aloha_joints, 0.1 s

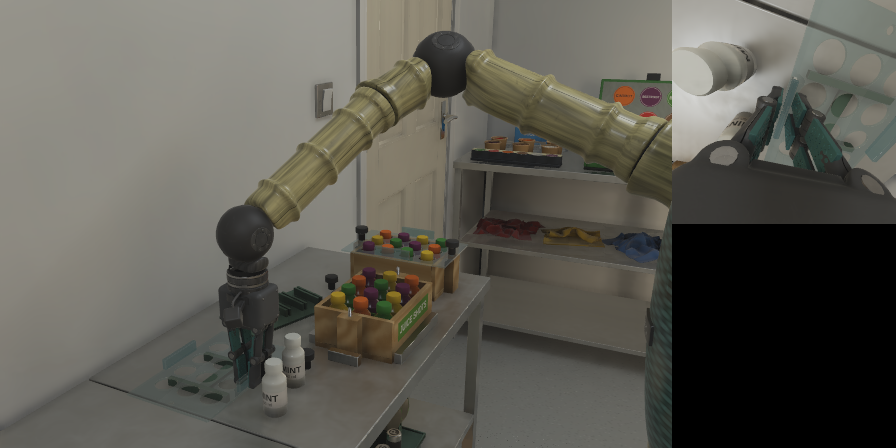R joints 114 18 52 94 -66 -60 -19, 765 9 859, 0 1 -100, 99 -14 0, 15. Torso joints 587. Base. Camera 316 845 1399, 33 -90 -30, -94 -34 -1
[1.985, 0.310, 0.904, 1.649, -1.155, -1.045, -0.337, 0.14, 0.587, 0.000, 0.000, 0.000]

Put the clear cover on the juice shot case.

[1.985, 0.310, 0.904, 1.649, -1.155, -1.045, -0.336, 0.00, 0.587, 0.000, 0.000, 0.000]
